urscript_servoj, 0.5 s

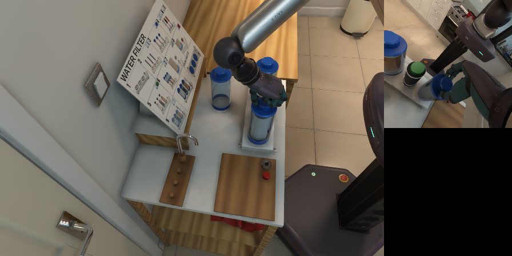R joints 35 56 59 93 145 -95 27, 431 -4 222, 0 -1 -100, -99 -14 0, 37, tips 15 21 125, 24 72 125, 6 72 125, -11 42 56, -22 42 51. Torso joints 800. Base. Camera 484 547 868, 19 -54 -82, -98 -20 -9
servoj([0.6131, 0.9772, 1.0249, 1.6279, 2.5274, -1.6633, 0.4798])
rq_move(157)
set_thumb([0.015, 0.021, 0.125])
set_index([0.024, 0.072, 0.125])
set_middle([0.006, 0.072, 0.125])
set_ring([-0.011, 0.042, 0.056])
set_little([-0.022, 0.042, 0.051])
set_torso([0.800])
set_base([0.000, 0.000, 0.0000])

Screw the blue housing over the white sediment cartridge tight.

servoj([0.5927, 0.9792, 1.0344, 1.6433, 2.4638, -1.6866, 0.3873])
rq_move(106)
set_thumb([0.015, 0.011, 0.124])
set_index([0.024, 0.082, 0.125])
set_middle([0.006, 0.082, 0.125])
set_ring([-0.010, 0.041, 0.062])
set_little([-0.021, 0.039, 0.055])
set_base([0.000, 0.000, 0.0002])
